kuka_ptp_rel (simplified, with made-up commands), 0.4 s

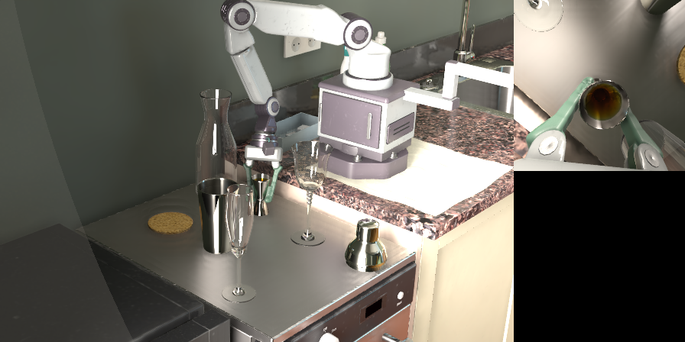R joints 32 73 131 -33 -41 -33, 300 -98 44, 35 20 -92, 50 -87 -1, 20. Camera 1738 1025 899, -72 -57 -40, -62 78 1

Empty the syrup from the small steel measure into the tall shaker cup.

PTP_REL {A1 -0.71, A2 -4.24, A3 3.00, A4 0.38, A5 0.54, A6 2.15}
GRIP(0.0)
